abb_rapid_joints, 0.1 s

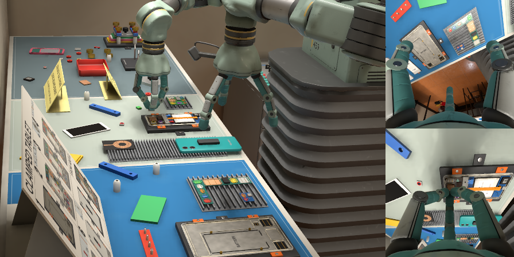R joints 84 44 -93 104 -125 98 61, 488 -219 58, 0 4 -100, -86 52 2, 3, tips 0 -10 144, 9 5 145, -8 4 144. L joints 114 55 -102 120 -110 110 -61, 409 262 221, 0 0 -100, 0 -100 0, 142, tips 0 82 147, 71 -41 147, -71 -41 147. Torso joints 356. Base. Camera 786 1410 696, -23 -89 -39, -97 22 6
T_ROB_R: MoveAbsJ [84.1,44.5,-93.4,103.9,-125.1,98.3,60.8], vmax, fine, tool0;
T_ROB_R: g_MoveTo 3.3;
T_ROB_R: Set_thumb [0.0,-9.8,144.5];
T_ROB_R: Set_index [8.9,4.8,145.1];
T_ROB_R: Set_middle [-7.9,4.4,144.5];
T_ROB_L: MoveAbsJ [114.0,54.9,-101.7,120.2,-109.7,109.8,-61.5], vmax, fine, tool0;
T_ROB_L: g_MoveTo 142.1;
T_ROB_L: Set_thumb [0.0,82.0,146.6];
T_ROB_L: Set_index [71.1,-41.1,146.5];
T_ROB_L: Set_middle [-71.1,-41.1,146.5];
Set_torso [356.0];
Set_base [0.0,0.0,0.0];

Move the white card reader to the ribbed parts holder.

T_ROB_R: MoveAbsJ [83.6,38.0,-92.4,101.9,-126.2,99.8,67.6], vmax, fine, tool0;
T_ROB_R: g_MoveTo 0.0;
T_ROB_R: Set_thumb [0.0,1.6,137.6];
T_ROB_R: Set_index [-8.1,-4.9,133.1];
T_ROB_R: Set_middle [8.1,-4.3,133.5];
Set_base [-0.1,0.0,0.0];
